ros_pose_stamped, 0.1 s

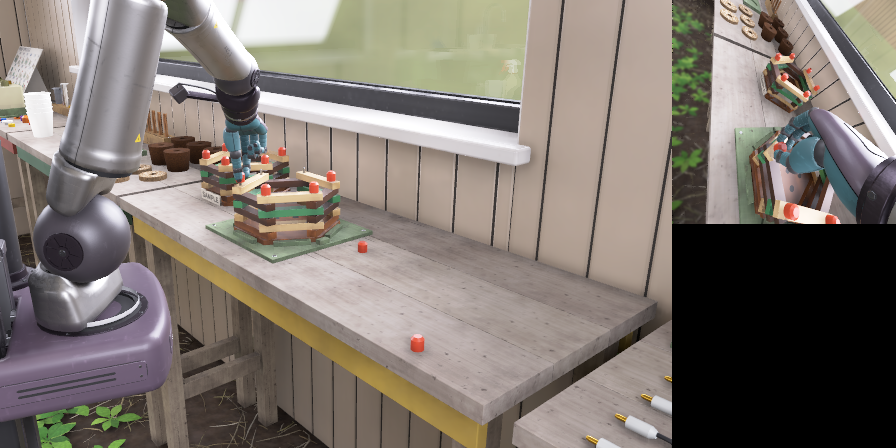R 342 347 128, 1 4 -100, 31 95 4, 9, tips 16 39 124, 22 65 125, 4 61 125, -10 40 66, -22 39 60. Base. Camera 91 -819 422, 34 88 -32, 93 -36 -1
pose: {position: {x: 0.3423, y: 0.3474, z: 0.1275}, orientation: {x: 0.157, y: 0.987, z: 0.018, w: 0.002}}
gripper: {position: 0.0092}
thumb: {thumb_x: 0.0162, thumb_y: 0.0390, thumb_z: 0.1242}
index: {index_x: 0.0216, index_y: 0.0649, index_z: 0.1249}
middle: {middle_x: 0.0037, middle_y: 0.0615, middle_z: 0.1247}
ring: {ring_x: -0.0100, ring_y: 0.0398, ring_z: 0.0663}
little: {little_x: -0.0216, little_y: 0.0392, little_z: 0.0597}
base: {forward: 0.0000, left: 0.0000, turn_left: 0.000}

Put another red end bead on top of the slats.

pose: {position: {x: 0.3420, y: 0.3477, z: 0.1203}, orientation: {x: 0.157, y: 0.987, z: 0.018, w: 0.002}}
gripper: {position: 0.0000}
thumb: {thumb_x: 0.0158, thumb_y: 0.0521, thumb_z: 0.1192}
index: {index_x: 0.0208, index_y: 0.0574, index_z: 0.1226}
middle: {middle_x: 0.0037, middle_y: 0.0562, middle_z: 0.1229}
ring: {ring_x: -0.0101, ring_y: 0.0404, ring_z: 0.0663}
little: {little_x: -0.0214, little_y: 0.0393, little_z: 0.0597}
base: {forward: -0.0001, left: 0.0000, turn_left: 0.000}
